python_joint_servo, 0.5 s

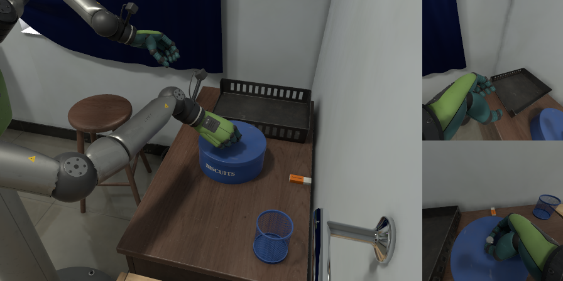R joints 61 -9 -77 60 10 -69 124, 666 185 923, 36 50 -79, 81 -59 0, 8, tips 17 30 124, 16 61 125, 6 45 63, -10 43 56, -22 41 51. L joints 43 98 -61 136 21 -61 149, 464 418 1047, 65 -27 -70, -39 -92 -1, 46, tips 15 -16 124, 21 -77 125, 4 -78 125, -13 -78 122, -28 -80 109. Camera 632 -610 1548, -3 78 -63, 100 4 1
right.servo_j([1.070, -0.150, -1.341, 1.052, 0.169, -1.201, 2.162])
right.gripper.move(0.008)
right.move_thumb(0.017, 0.030, 0.124)
right.move_index(0.016, 0.061, 0.125)
right.move_middle(0.006, 0.045, 0.063)
right.move_ring(-0.010, 0.043, 0.056)
right.move_little(-0.022, 0.041, 0.051)
left.servo_j([0.753, 1.709, -1.069, 2.382, 0.368, -1.057, 2.609])
left.gripper.move(0.046)
left.move_thumb(0.015, -0.016, 0.124)
left.move_index(0.021, -0.077, 0.125)
left.move_middle(0.004, -0.078, 0.125)
left.move_ring(-0.013, -0.078, 0.122)
left.move_little(-0.028, -0.080, 0.109)

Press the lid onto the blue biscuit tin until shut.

right.servo_j([1.096, -0.136, -1.376, 1.070, 0.206, -1.206, 2.186])
right.move_thumb(0.017, 0.029, 0.124)
right.move_index(0.016, 0.062, 0.124)
right.move_little(-0.022, 0.041, 0.052)
